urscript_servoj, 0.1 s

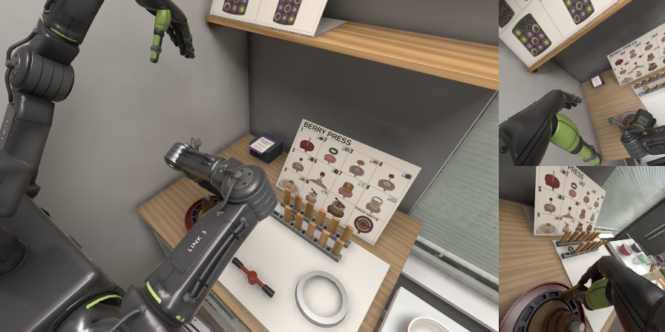R joints 104 6 -108 93 81 -106 145, 472 -45 1013, 2 -3 -100, 49 -87 4, 0, tips 16 38 124, 16 58 125, 7 45 63, -10 43 56, -22 42 51. L joints 137 3 -86 29 96 -113 33, 499 94 1440, -22 -3 -97, -97 -9 22, 96, tips 15 12 123, 21 -106 124, 4 -106 125, -13 -107 122, -28 -104 102. Torso joints 459. Base. Camera 107 -417 1651, 58 43 -69, 58 -81 -2
servoj([1.8088, 0.0993, -1.8842, 1.6285, 1.4077, -1.8419, 2.5264]) # right
rq_move(255) # right
set_thumb([0.016, 0.038, 0.124]) # right
set_index([0.016, 0.058, 0.125]) # right
set_middle([0.007, 0.045, 0.063]) # right
set_ring([-0.010, 0.043, 0.056]) # right
set_little([-0.022, 0.042, 0.051]) # right
servoj([2.3893, 0.0550, -1.5000, 0.5121, 1.6696, -1.9718, 0.5735]) # left
rq_move(0) # left
set_thumb([0.015, 0.012, 0.123]) # left
set_index([0.021, -0.106, 0.124]) # left
set_middle([0.004, -0.106, 0.125]) # left
set_ring([-0.013, -0.107, 0.122]) # left
set_little([-0.028, -0.104, 0.102]) # left
set_torso([0.459])
set_base([0.000, 0.000, 0.0000])

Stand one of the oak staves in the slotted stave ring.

servoj([1.7938, 0.0959, -1.8928, 1.6278, 1.3957, -1.8341, 2.5358]) # right
set_thumb([0.017, 0.048, 0.121]) # right
set_index([0.018, 0.048, 0.122]) # right
set_ring([-0.010, 0.042, 0.056]) # right
set_base([0.000, 0.000, 0.0003])
